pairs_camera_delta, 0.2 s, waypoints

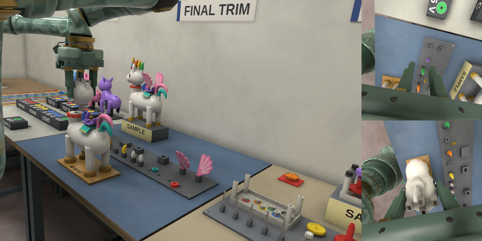R -278 -79 777, -8 96 26, 68 -13 73, 55. L -374 -109 977, -8 96 25, 67 -14 73, 28. Base. Camera 355, 8 -96 -25

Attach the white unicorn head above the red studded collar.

R: position x=-14 y=+0 z=-2 rotation rx=+0.0 ry=-0.1 rz=+0.2 grip=-10 | L: position x=+0 y=+0 z=+0 | base forward=+0 left=+0 turn_left=+0.0
